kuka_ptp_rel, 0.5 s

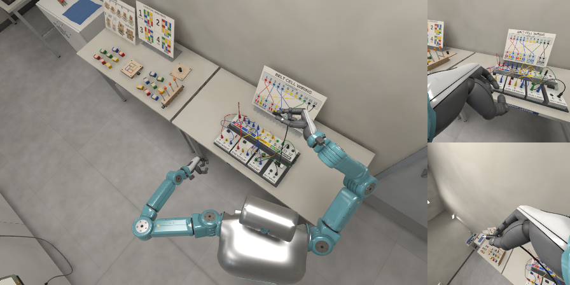R joints 129 26 -49 87 77 -68 119, 450 -10 1578, 17 98 -9, 99 -17 -1, 1, tips 16 34 125, 16 57 127, 7 45 65. L joints 69 112 -71 131 126 -27 19, 377 323 1061, 7 -70 -71, -100 -9 0, 9, tips 18 -30 106, 18 -64 108, 6 -43 74. Torso joints 298. Base. Camera -11 53 2387, 37 18 -91, 16 -98 -13

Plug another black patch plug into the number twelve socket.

R: PTP_REL {A1 -0.03, A2 0.10, A3 0.05, A4 0.11, A5 0.06, A6 -0.06, A7 0.01}
R: GRIP(0.3)
L: PTP_REL {A1 -0.01, A2 -0.08, A3 0.00, A4 -0.08, A5 -0.01, A6 -0.02, A7 0.00}
L: GRIP(8.7)
